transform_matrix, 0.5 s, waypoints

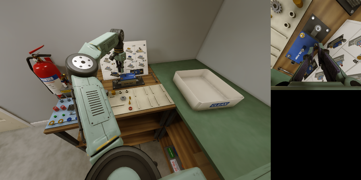R 869 -90 116, 0 0 -100, 83 55 0, 12. Camera 235 -23 511, 68 -20 -70, -28 -96 0
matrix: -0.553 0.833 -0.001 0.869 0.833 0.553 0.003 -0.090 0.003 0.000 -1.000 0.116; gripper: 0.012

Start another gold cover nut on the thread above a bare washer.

matrix: -0.552 0.834 0.000 0.869 0.834 0.552 0.003 -0.090 0.003 0.002 -1.000 0.112; gripper: 0.007
